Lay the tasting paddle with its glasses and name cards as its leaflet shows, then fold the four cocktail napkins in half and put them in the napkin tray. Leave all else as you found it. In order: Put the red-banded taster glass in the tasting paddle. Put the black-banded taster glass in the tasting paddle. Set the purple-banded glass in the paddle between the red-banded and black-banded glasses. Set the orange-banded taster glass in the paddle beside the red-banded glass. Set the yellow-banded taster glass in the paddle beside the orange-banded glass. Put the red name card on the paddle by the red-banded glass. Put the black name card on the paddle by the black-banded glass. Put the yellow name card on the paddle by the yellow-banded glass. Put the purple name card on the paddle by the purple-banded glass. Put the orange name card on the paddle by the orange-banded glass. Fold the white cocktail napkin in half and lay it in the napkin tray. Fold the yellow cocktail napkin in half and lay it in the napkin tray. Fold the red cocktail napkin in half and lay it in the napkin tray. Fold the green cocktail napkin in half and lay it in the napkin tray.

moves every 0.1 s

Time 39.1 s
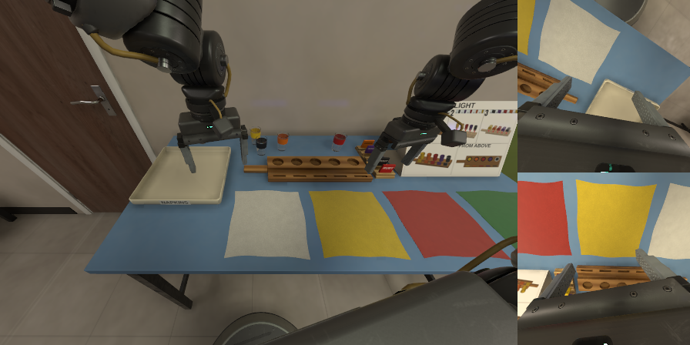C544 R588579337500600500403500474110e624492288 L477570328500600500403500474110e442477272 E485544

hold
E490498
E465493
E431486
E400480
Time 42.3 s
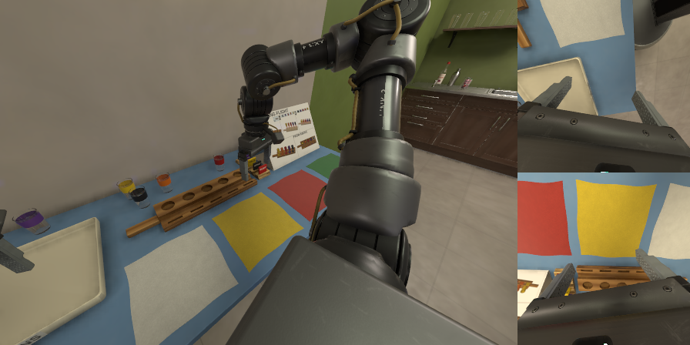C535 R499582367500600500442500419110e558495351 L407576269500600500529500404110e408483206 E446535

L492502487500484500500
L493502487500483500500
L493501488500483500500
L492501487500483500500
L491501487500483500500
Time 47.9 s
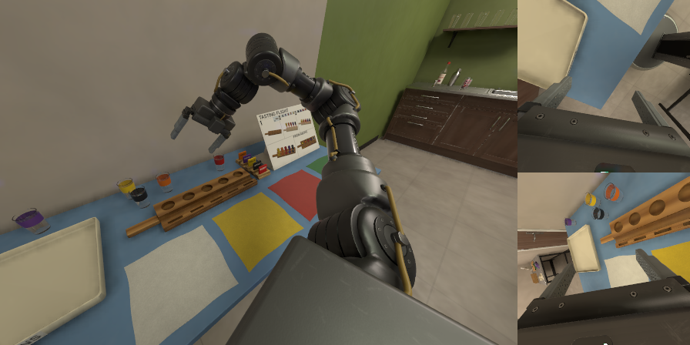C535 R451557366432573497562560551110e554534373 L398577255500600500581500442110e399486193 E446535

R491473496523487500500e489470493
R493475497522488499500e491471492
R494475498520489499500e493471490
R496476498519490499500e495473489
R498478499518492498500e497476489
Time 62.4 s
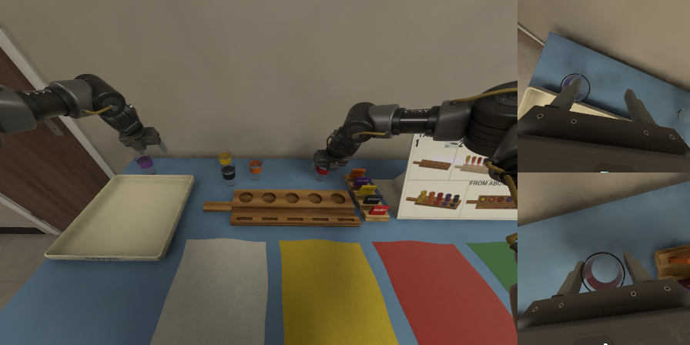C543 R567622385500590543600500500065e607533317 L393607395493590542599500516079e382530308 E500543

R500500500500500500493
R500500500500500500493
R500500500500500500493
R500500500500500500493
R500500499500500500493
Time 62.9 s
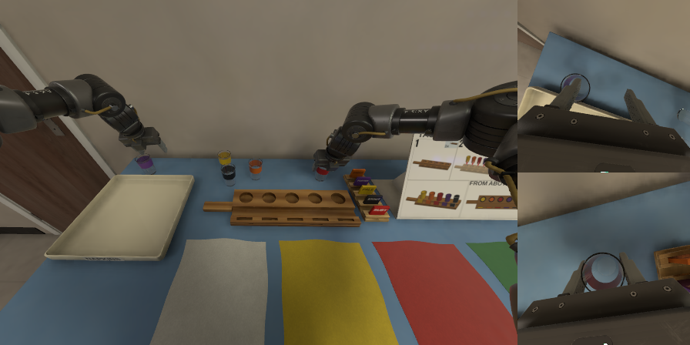C543 R567622385500590543600500500055e607533317 L393607395493590542599500516079e382530308 E500543

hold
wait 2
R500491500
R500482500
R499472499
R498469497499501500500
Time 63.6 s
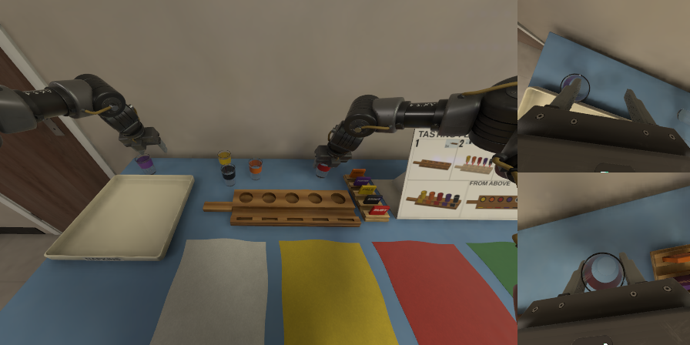C543 R566616384500590543600500500055e607530315 L393607395493591542599500516079e382530308 E500543

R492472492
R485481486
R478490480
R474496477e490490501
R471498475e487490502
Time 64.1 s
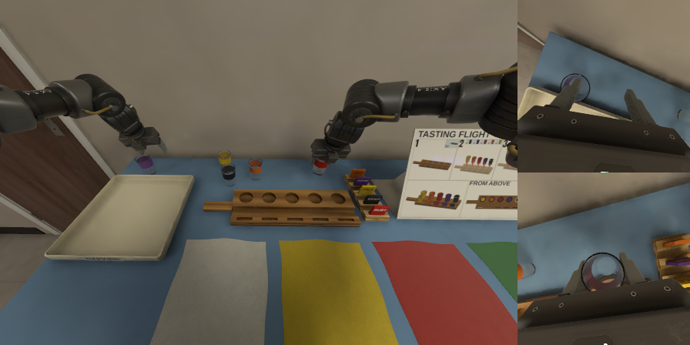C543 R558607377500591542600500499055e604523314 L393607395493591542599500516079e382530308 E500543

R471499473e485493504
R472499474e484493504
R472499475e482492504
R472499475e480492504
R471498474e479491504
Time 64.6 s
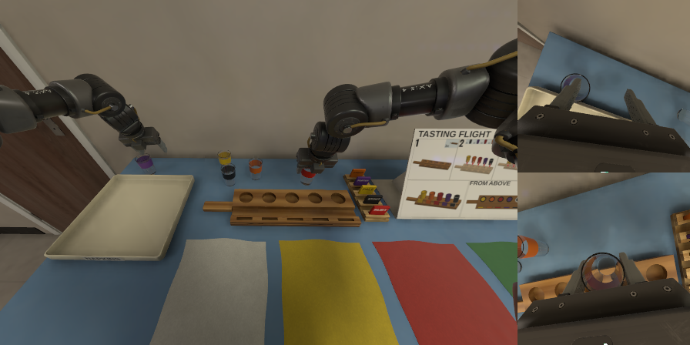C543 R543606363500591542600500499055e595519317 L393607395493591542599500516079e382529308 E500543

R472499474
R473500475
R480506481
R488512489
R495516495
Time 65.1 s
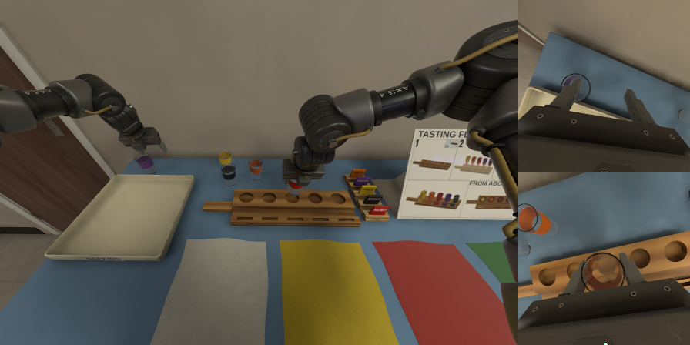C543 R533608353501591542600500499055e585518319 L393607395493590542599500516079e383530308 E500543

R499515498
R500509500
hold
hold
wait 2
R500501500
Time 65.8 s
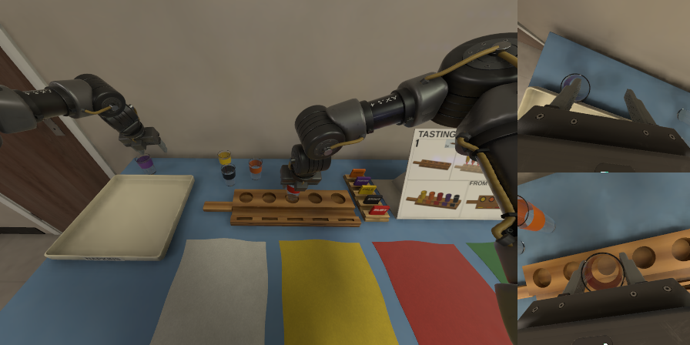C543 R531613352501591542600500499055e584521321 L393607395493590542599500516079e382529308 E500543

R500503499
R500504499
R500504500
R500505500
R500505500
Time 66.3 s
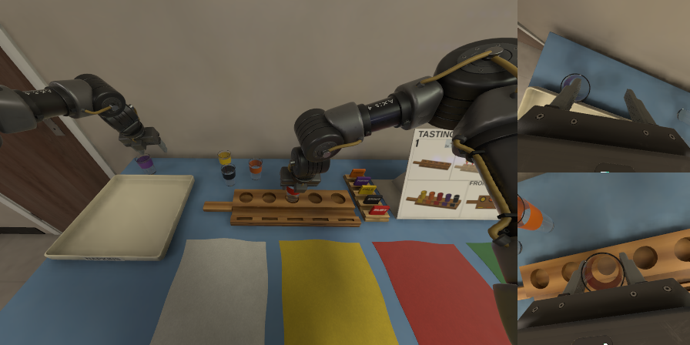C543 R531615353501591542600500499055e584522321 L393607395493590542599500516079e382529308 E500543

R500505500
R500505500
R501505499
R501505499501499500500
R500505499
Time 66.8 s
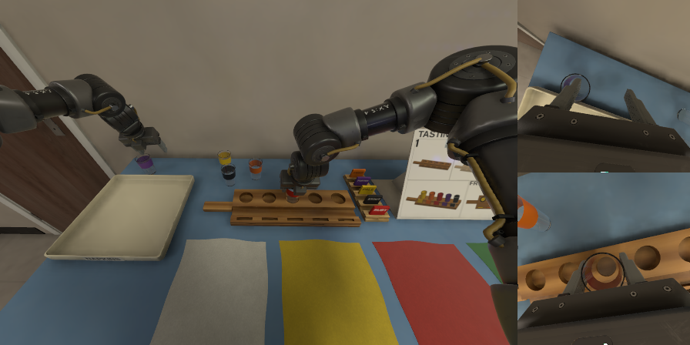C543 R532618352500591542600500499055e584525322 L393607395493591542599500516079e382529308 E500543

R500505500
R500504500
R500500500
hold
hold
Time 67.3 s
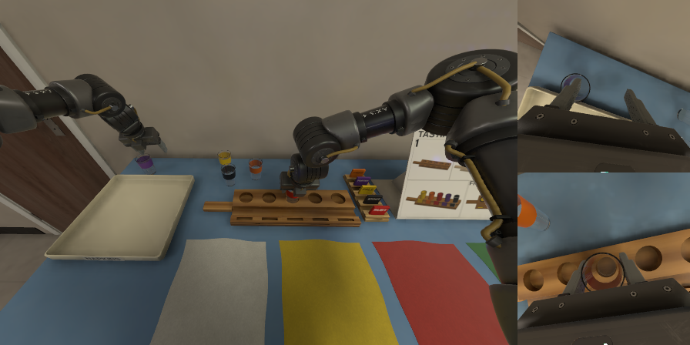C543 R531619353500590543600500500055e583526322 L393607395493590542599500516079e382530308 E500543

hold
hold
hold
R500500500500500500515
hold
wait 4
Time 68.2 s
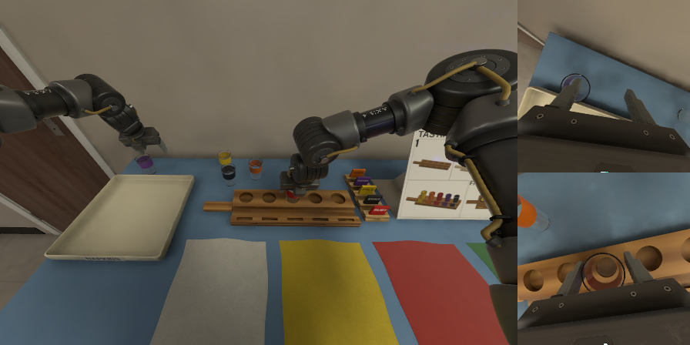C543 R531619353500590543600500500070e583526322 L393607395493590542599500516079e382529308 E500543

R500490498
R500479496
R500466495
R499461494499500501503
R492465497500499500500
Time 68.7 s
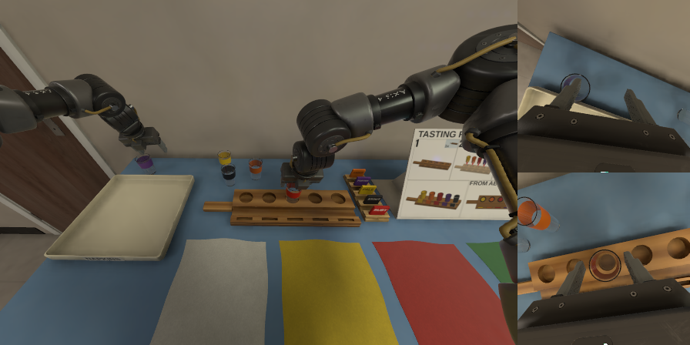C543 R531609351500590543600500500070e585517319 L393607395493591542599500516079e382529308 E500543

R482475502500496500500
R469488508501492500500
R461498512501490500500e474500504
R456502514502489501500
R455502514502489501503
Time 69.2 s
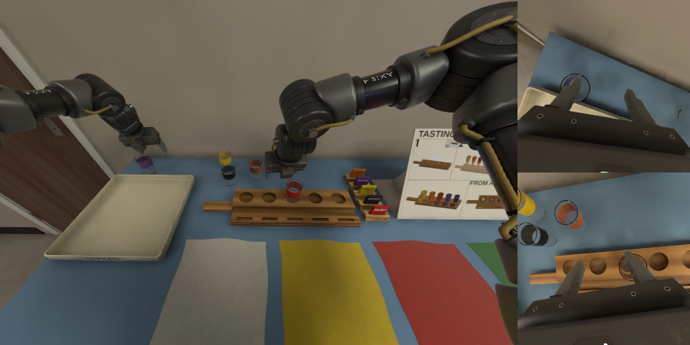C543 R515601355494590543599501513073e575514319 L393606395493591542599500516079e382529308 E500543

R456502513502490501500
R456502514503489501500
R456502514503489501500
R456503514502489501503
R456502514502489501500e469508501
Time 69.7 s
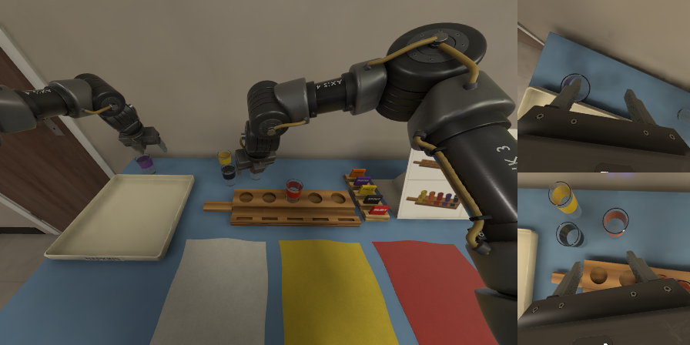C543 R492602362484588544595501532079e559519321 L393606395493590542599500516079e382529308 E500543

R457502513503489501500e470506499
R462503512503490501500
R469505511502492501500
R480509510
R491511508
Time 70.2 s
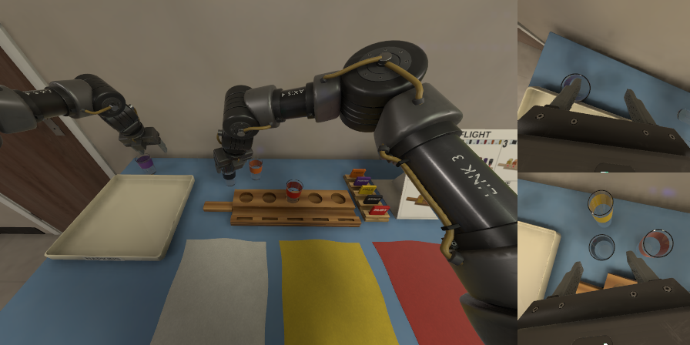C543 R475605368477587544589500546079e546524321 L393607395493590542599500516079e383530308 E500543

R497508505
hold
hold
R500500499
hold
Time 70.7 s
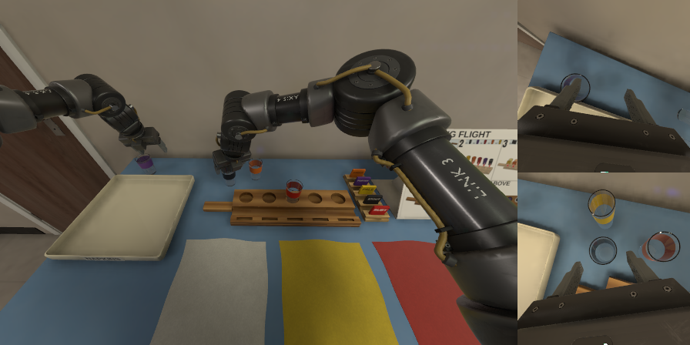C543 R474607369477587544589501546079e545526322 L393607395493590542599500516079e382530308 E500543

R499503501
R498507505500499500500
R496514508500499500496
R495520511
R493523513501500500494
